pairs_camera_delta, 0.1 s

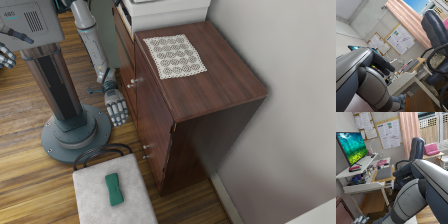R -430 -185 645, 79 43 45, 6 67 -74, 93, tips 15 -10 122, 21 103 119, 4 105 123, -13 105 119, -28 101 98. L -204 41 879, 27 95 17, -24 -10 97, 54, tips 15 -13 122, 21 -82 123, 4 -82 123, -12 -82 120, -28 -84 106. Camera 1645, 9 -59 -80

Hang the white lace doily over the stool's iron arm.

R: position x=+0 y=+0 z=+0 | L: position x=+7 y=-25 z=-11 rotation rx=-2.2 ry=-8.8 rz=-2.6 grip=-1 thumb thumb_x=+0 thumb_y=+0 thumb_z=+0 index index_x=+0 index_y=+0 index_z=+0 middle middle_x=+0 middle_y=+0 middle_z=+0 ring ring_x=+0 ring_y=+0 ring_z=+0 little little_x=+0 little_y=-1 little_z=+0
